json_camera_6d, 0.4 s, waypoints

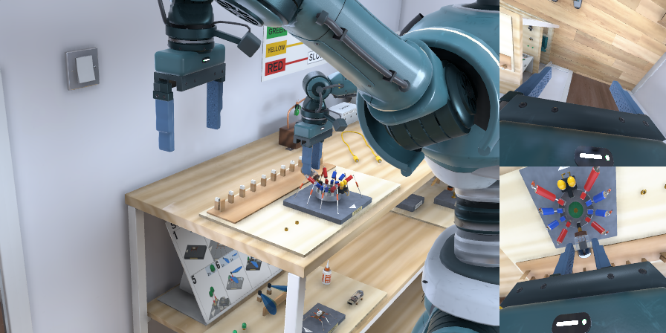R 155 1 1492, -2 93 37, -60 28 -75, 33. L -85 -52 861, -4 93 37, -48 31 -82, 110. Base. Camera 647, 3 -93 -37
{"right": {"position": [0.155, 0.001, 1.492], "rotation": [0.798, 0.242, -0.552, -0.602, 0.282, -0.747], "gripper": 0.033}, "left": {"position": [-0.085, -0.052, 0.861], "rotation": [0.874, 0.209, -0.438, -0.484, 0.310, -0.819], "gripper": 0.110}, "base": [0.000, 0.000, 0.000]}

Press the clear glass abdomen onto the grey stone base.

{"right": {"position": [0.182, -0.057, 1.463], "rotation": [0.798, 0.241, -0.553, -0.602, 0.283, -0.746], "gripper": 0.060}, "left": {"position": [-0.085, -0.052, 0.861], "rotation": [0.874, 0.209, -0.438, -0.484, 0.310, -0.819], "gripper": 0.110}, "base": [0.000, 0.000, 0.000]}
